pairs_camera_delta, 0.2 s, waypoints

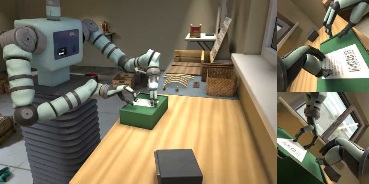R -21 39 968, 74 68 -3, 56 -64 -53, 17, tips 13 24 104, 17 54 105, 3 54 105. L 64 42 1013, 2 94 33, -8 -33 94, 39, tips 12 -13 104, 18 -65 105, 4 -65 105. Base. Camera 1279, -2 -94 -35

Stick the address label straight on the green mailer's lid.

R: position x=+3 y=+14 z=+3 rotation rx=+0.5 ry=+0.0 rz=+0.3 grip=-1 thumb thumb_x=+0 thumb_y=+0 thumb_z=+0 index index_x=+0 index_y=+0 index_z=+0 middle middle_x=+0 middle_y=+0 middle_z=+0 | L: position x=+0 y=+2 z=+2 rotation rx=+0.3 ry=-0.1 rz=+0.1 grip=+2 thumb thumb_x=-1 thumb_y=+0 thumb_z=+0 index index_x=+0 index_y=+0 index_z=+0 middle middle_x=+0 middle_y=-3 middle_z=+1 | base forward=+0 left=+0 turn_left=+0.0
